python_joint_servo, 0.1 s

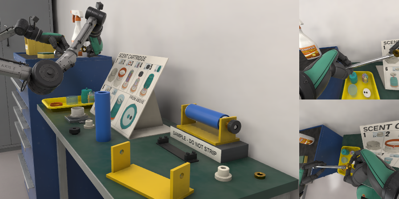R joints 80 13 -22 75 67 -96 77, 632 -15 276, -29 86 -41, 79 -3 -61, 11, tips 17 28 106, 18 65 108, 6 44 67, -10 42 59, -22 41 53. L joints 83 58 -53 115 49 -60 73, 628 149 256, 37 -45 -82, -93 -19 -32, 0, tips 15 -39 124, 21 -53 125, 4 -52 124, -12 -48 121, -27 -58 110. Torso joints 149. Base. Camera -20 -1241 342, 63 75 -20, 77 -64 0
right.servo_j([1.389, 0.227, -0.385, 1.315, 1.167, -1.677, 1.343])
right.gripper.move(0.011)
right.move_thumb(0.017, 0.028, 0.106)
right.move_index(0.018, 0.065, 0.108)
right.move_middle(0.006, 0.044, 0.067)
right.move_ring(-0.010, 0.042, 0.059)
right.move_little(-0.022, 0.041, 0.053)
left.servo_j([1.449, 1.012, -0.925, 2.010, 0.862, -1.056, 1.278])
left.gripper.move(0.000)
left.move_thumb(0.015, -0.039, 0.124)
left.move_index(0.021, -0.053, 0.125)
left.move_middle(0.004, -0.052, 0.124)
left.move_ring(-0.012, -0.048, 0.121)
left.move_little(-0.027, -0.058, 0.110)
torso.move(0.149)
base.move(0.000, 0.000, 0.000)

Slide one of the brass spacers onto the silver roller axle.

right.servo_j([1.394, 0.219, -0.385, 1.301, 1.178, -1.683, 1.333])
right.gripper.move(0.009)
right.move_thumb(0.017, 0.030, 0.106)
right.move_index(0.019, 0.061, 0.106)
right.move_ring(-0.010, 0.042, 0.058)
left.servo_j([1.451, 1.012, -0.924, 2.011, 0.864, -1.057, 1.278])
left.move_thumb(0.018, -0.048, 0.121)
left.move_index(0.020, -0.043, 0.122)
left.move_little(-0.028, -0.058, 0.109)
